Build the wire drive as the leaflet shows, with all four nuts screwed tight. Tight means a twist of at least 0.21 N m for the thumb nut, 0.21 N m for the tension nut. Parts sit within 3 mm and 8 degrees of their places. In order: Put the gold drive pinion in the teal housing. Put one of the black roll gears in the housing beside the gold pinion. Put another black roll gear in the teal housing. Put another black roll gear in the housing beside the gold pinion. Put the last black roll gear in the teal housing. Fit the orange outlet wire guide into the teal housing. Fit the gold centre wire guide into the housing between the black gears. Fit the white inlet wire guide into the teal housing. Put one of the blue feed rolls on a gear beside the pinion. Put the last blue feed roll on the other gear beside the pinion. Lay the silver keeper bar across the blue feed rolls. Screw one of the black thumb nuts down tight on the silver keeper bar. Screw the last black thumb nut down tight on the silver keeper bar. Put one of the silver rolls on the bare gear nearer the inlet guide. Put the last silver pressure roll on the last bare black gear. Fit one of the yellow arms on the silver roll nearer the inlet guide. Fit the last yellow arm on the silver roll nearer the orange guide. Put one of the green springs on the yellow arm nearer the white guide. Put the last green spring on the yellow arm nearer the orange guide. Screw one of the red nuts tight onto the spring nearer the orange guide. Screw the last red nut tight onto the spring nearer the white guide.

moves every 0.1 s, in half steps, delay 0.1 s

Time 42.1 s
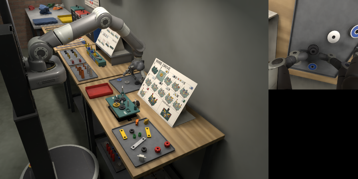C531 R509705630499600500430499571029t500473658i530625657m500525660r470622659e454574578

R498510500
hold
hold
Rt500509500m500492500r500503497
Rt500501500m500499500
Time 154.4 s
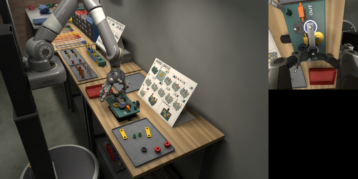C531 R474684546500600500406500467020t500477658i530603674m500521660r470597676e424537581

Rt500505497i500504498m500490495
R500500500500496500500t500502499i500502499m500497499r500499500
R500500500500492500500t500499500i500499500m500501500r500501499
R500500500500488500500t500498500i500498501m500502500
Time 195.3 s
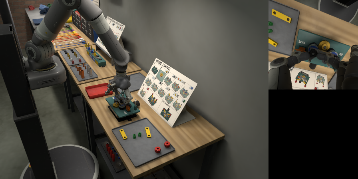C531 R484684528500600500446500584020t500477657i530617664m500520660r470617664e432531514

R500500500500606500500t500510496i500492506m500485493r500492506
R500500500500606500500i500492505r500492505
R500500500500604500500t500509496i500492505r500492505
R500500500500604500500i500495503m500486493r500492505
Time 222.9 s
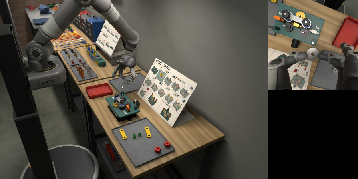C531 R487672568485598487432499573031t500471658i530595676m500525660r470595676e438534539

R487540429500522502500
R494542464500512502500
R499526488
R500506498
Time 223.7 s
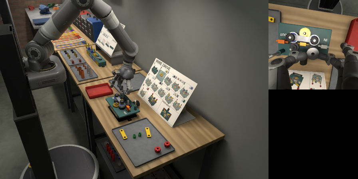C531 R484681551482598491447498585031t500471658i530595676m500525660r470595676e441536532

R500510500
R500514500
R500522500
R500528500
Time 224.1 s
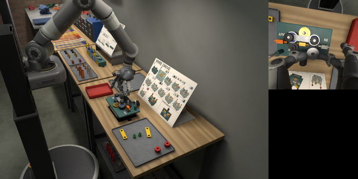C531 R483684551482598491447498584031t500471658i530595676m500525660r470595676e443538532

R500530500
R500526500
R500514500
hold
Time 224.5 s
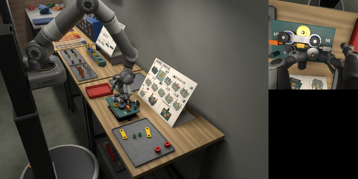C531 R483690551482598491447498584031t500471658i530595676m500525660r470595676e446541532

hold
Rt500508496m500488495
Rt500503499m500496499
R500496500t500499500m500501500
R500492500t500497500m500502500
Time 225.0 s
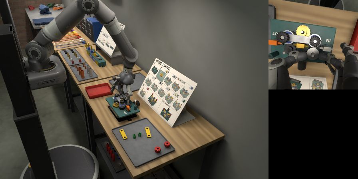C531 R483690551482598491446498584031t500471658i530595676m500525661r470595676e445541532

R500476500t500496500m500504500
R500456504500504500500i500510495m500505500r500510495
R499432516500516498500i500517491r500519489
R500418532500530498500i500519489r500520488
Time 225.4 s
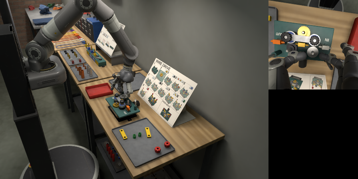C531 R484683552482598491449499586038t500467658i530600674m500529661r470600674e440535532

R502440558502556496500i500516489r500518488
R505474582502578496500i500512491r500511492
R506494595500586496500i500510492r500508494
R506502595500586494500t500501500
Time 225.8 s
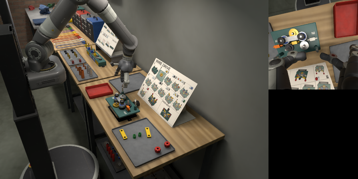C531 R484672567484599500494499600040t500467658i530620661m500530660r470621660e435531539

R504510594501586492500i500503497r500503498
R504520592498586494500
R504534592498584494500
R504544592496584494500i500504497r500501499
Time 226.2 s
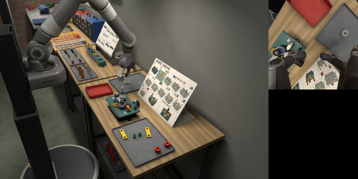C531 R486675587491599507557499582040t500467658i530622660m500530660r470623658e435533553

R504546590494582494500r500502498
R504548592494582494500i500503497
R504550594494584496500
R506550595494584496500
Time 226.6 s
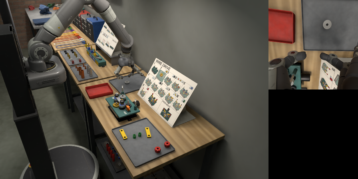C531 R486684605498600506592500539040t500467658i530625657m500530660r470623659e435538569

R506550593494582498500r500503497
R504550588494580498500
R503546570494564498500
R503540548496542498500
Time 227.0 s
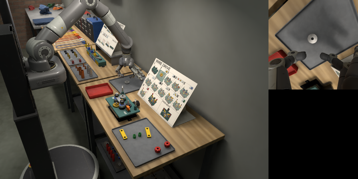C531 R488696628501600500596499471040t500467658i530625657m500530660r470623659e430555596

R502526524500522498500
hold
hold
hold
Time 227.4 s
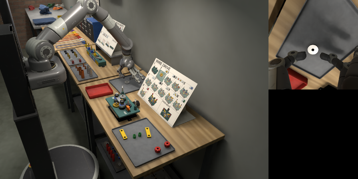C531 R488701632501600499590498457040t500467658i530625657m500530660r470622659e429559600

R500518500
R500536498
R498540498
R498530500
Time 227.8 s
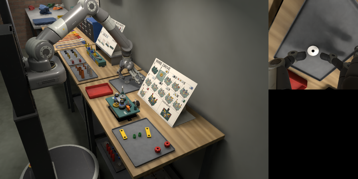C531 R488706632501600499590499457040t500467658i530625657m500530660r470622659e431563601

R500516500500500500500
hold
hold
hold
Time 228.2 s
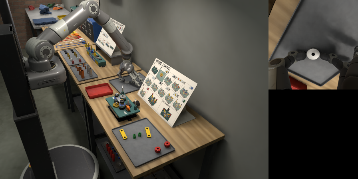C531 R488709632501600499590499457040t500467658i530625657m500530660r470622659e432564601

Rt500505500m500494500r500502498
hold
Rt500505500
Rt500501500m500499500
Rt500502498i500497502m500494497r500502498
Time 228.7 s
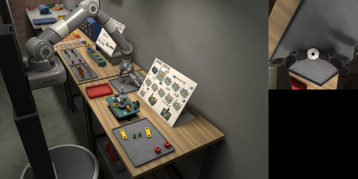C531 R488709632501600499590499457032t500471659i530625657m500526661r470621660e431564601

Rt500505496i500493506m500488494r500498501
Rt500509495i500493506m500484492r500495504
Ri500492506r500493505
Rt500510496i500492506m500484493r500495504
R500496500i500492506r500497502
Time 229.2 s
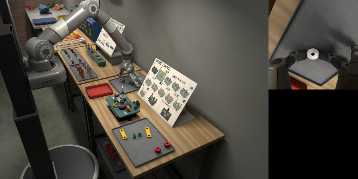C531 R488709632501600499590499457032t500470658i530617663m500526660r470613667e432564601

R500494500i500492505r500499501
R500492500i500492505
R497480490500502500500i500492505r500498501
R492460473500504500500i500492505
